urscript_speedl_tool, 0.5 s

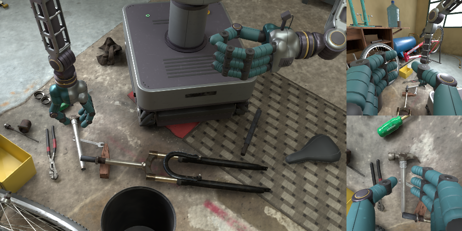R -348 1310 1067, 0 100 0, 95 0 31, 40, tips 0 -36 232, 37 33 234, 0 33 234, -37 33 234. L 191 721 881, -99 3 -10, -10 0 100, 42, tips 0 37 232, 37 -34 234, 0 -33 234, -37 -34 234. Camera 1402, 5 76 65, 100 -7 0

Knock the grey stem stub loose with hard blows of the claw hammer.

speedl(in_tool([0.004, -0.002, 0.001, 0.00, 0.00, 0.02]), a=5) # right
rq_move(204) # right
set_thumb([0.000, 0.000, 0.000]) # right
set_index([0.000, 0.000, 0.000]) # right
set_middle([0.000, 0.000, 0.000]) # right
set_ring([0.000, 0.000, 0.000]) # right
speedl(in_tool([0.006, 0.009, 0.000, -0.02, 0.01, 0.01]), a=5) # left
rq_move(203) # left
set_thumb([0.000, 0.000, 0.000]) # left
set_index([0.000, 0.000, 0.000]) # left
set_middle([0.000, 0.000, 0.000]) # left
set_ring([0.000, 0.000, 0.000]) # left
